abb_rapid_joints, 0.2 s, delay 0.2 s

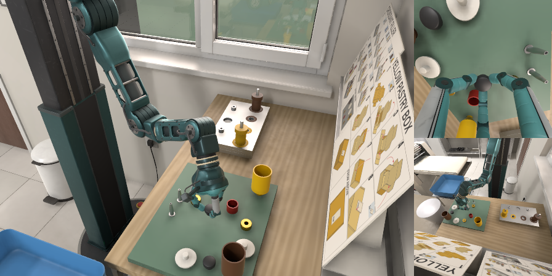R joints 16 22 94 -18 -80 -154, 528 -168 78, 1 0 -100, -71 71 -1, 27, tips 0 -21 152, 18 11 152, -19 11 152. Torso joints 740. Base. Camera 793 -720 810, -35 71 -61, 90 44 -1
MoveAbsJ [16.4,22.4,94.1,-18.3,-80.0,-154.1], vmax, fine, tool0;
g_MoveTo 26.7;
Set_thumb [0.0,-21.5,151.8];
Set_index [18.4,10.6,151.9];
Set_middle [-19.2,11.1,151.8];
Set_torso [740.1];
Set_base [0.0,0.0,0.0];

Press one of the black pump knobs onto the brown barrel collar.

MoveAbsJ [4.5,13.6,112.7,-22.8,-92.4,-150.7], vmax, fine, tool0;
g_MoveTo 12.0;
Set_thumb [0.0,-6.6,145.3];
Set_index [-0.6,-0.4,141.8];
Set_middle [-0.3,-0.3,141.5];
